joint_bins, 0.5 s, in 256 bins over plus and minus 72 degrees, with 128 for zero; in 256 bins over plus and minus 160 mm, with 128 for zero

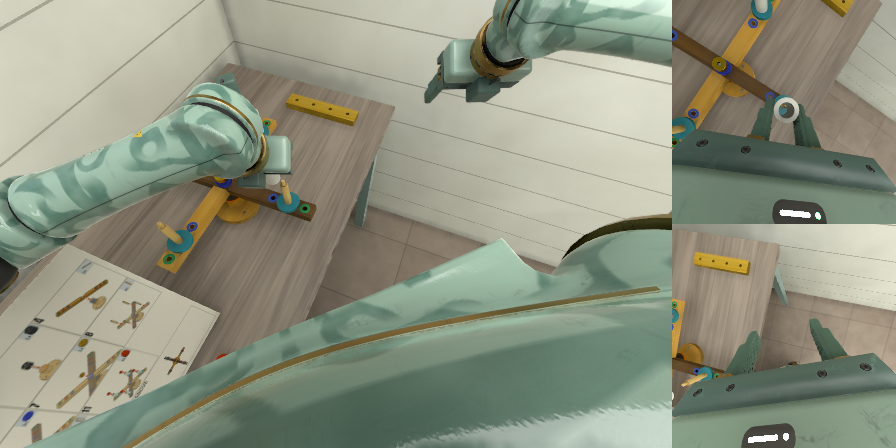R joints 79 83 -76 134 90 -98 -77, 412 -380 317, 47 -17 -86, -35 -94 -1, 68. L joints 70 14 -80 111 77 -110 -78, 438 -38 254, 47 -20 -86, -40 -92 0, 27. Torso joints 420. Base. Camera 99 -25 638, 43 -18 -89, -39 -92 0

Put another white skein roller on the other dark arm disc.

128 128 128 128 128 128 128 159 126 129 125 134 126 127 133 39 128 128 128 128
